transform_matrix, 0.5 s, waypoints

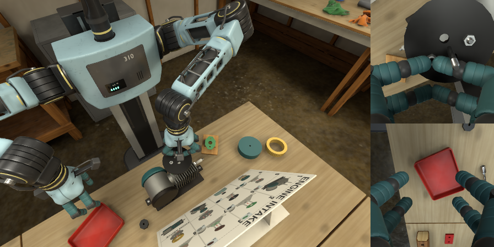R 411 -264 216, 0 1 -100, 100 0 0, 54, tips 18 -35 131, 19 35 131, -19 34 131, -19 -35 131. L 430 34 183, 0 0 -100, -48 -88 -1, 0, tips 19 8 109, 19 -9 109, -19 -5 108, -19 5 108. Base. Camera 706 -87 723, -54 28 -79, 54 84 -7
right matrix: -0.002 1.000 0.003 0.411 1.000 0.002 0.005 -0.264 0.005 0.003 -1.000 0.216; gripper: 0.054; thumb: 0.018 -0.035 0.131; index: 0.019 0.035 0.131; middle: -0.019 0.034 0.131; ring: -0.019 -0.035 0.131
left matrix: 0.876 -0.482 0.005 0.430 -0.482 -0.876 0.003 0.034 0.003 -0.005 -1.000 0.183; gripper: 0.000; thumb: 0.019 0.008 0.109; index: 0.019 -0.009 0.109; middle: -0.019 -0.005 0.108; ring: -0.019 0.005 0.108
base: 0.000 0.000 0.000

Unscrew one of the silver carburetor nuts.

right matrix: -0.002 1.000 0.003 0.411 1.000 0.002 0.005 -0.263 0.005 0.003 -1.000 0.216; middle: -0.019 0.035 0.131
left matrix: 0.510 -0.860 0.003 0.435 -0.860 -0.510 0.003 0.042 -0.001 -0.004 -1.000 0.182; gripper: 0.008; thumb: 0.019 0.012 0.109; index: 0.019 -0.013 0.109; middle: -0.019 -0.009 0.108; ring: -0.019 0.009 0.108
base: 0.001 0.000 0.001
